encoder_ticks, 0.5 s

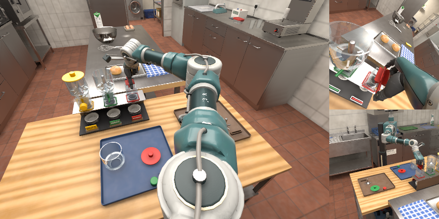R joints 85 86 -86 68 -111 59 -139, 481 -692 235, 1 4 -100, 61 -79 -3, 60, tips 15 -5 125, 15 96 126, 6 45 63, -10 43 56, -22 42 51. Torso joints 766. Base. Head -71 42. Camera 79 -87 674, 24 -70 -67, -95 -32 0
3011,3028,1070,2822,789,2717,463,60,15,-5,125,15,96,126,6,45,63,-10,43,56,-22,42,51,766,0,0,2048,1239,2525

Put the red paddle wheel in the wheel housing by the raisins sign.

2993,3027,1062,2820,792,2693,473,45,14,7,127,15,85,127,6,45,63,-10,44,56,-22,42,51,766,0,0,2048,1239,2525
